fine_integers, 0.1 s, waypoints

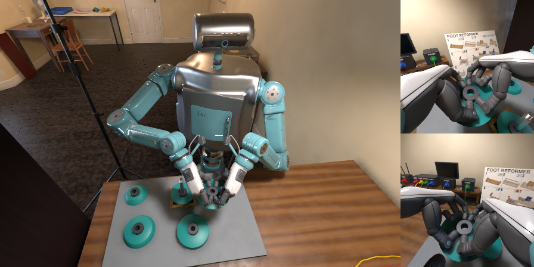R 489 101 988, -19 60 -78, 95 30 0, 21, tips 13 21 108, 17 69 107, 6 45 63. L 487 104 987, 17 -61 -78, -97 -26 -1, 19, tips 13 -23 107, 17 -70 108, 6 -45 62. Base. Camera 820 150 1566, -71 -21 -67, -29 96 1
48945,10110,98781,-15027,-20447,-5314,2080,1320,2090,10805,1699,6872,10736,611,4467,6255,48731,10438,98707,20873,-16032,7457,1944,1326,-2283,10687,1686,-6983,10760,621,-4471,6240,0,0,0

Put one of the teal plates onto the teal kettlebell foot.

47603,8790,99257,-14413,-20746,-5267,523,1778,3839,10105,2008,5149,9986,613,4474,6253,47951,7114,99293,21018,-15942,7480,441,1800,-3620,10177,2001,-5391,10086,622,-4473,6230,-60,-20,0
